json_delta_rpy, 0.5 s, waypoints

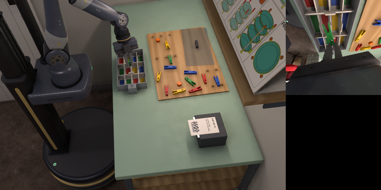R 391 -13 935, 10 -33 -94, 97 24 1, 10. Base. Camera 458 -1029 1922, -1 63 -77, 99 -8 -8

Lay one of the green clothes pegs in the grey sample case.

{"arm": {"position": {"x": -52.0, "y": 8.6, "z": -0.9}, "rotation": {"roll": -4.0, "pitch": -0.9, "yaw": -12.8}, "grip": 0.08}, "base": {"forward": 0.0, "left": -0.2, "turn_left": 0.0}}
